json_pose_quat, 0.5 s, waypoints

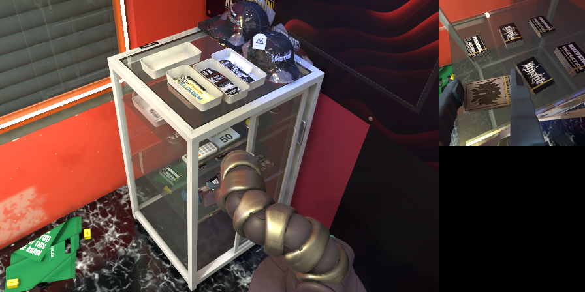R 219 665 69, 26 74 -62, 96 -28 7, 98. Camera -498 -210 1417, 47 54 -70, 78 -62 5
{"arm": {"position": [0.219, 0.665, 0.069], "rotation": [0.236, -0.710, -0.554, -0.365], "gripper": 0.098}}

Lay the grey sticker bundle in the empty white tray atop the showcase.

{"arm": {"position": [0.237, 0.533, 0.147], "rotation": [0.324, -0.594, -0.653, -0.340], "gripper": 0.088}}
